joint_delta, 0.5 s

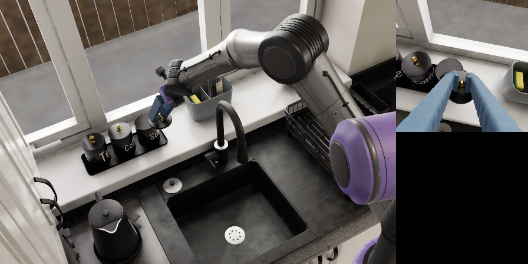R joints -25 39 92 -35 19 -130, 942 331 183, 57 5 -82, 9 -100 0, 16. Torso joints 366. Camera -237 663 1364, 63 -26 -73, -45 -89 -7

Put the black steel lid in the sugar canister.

R486523468534497455484
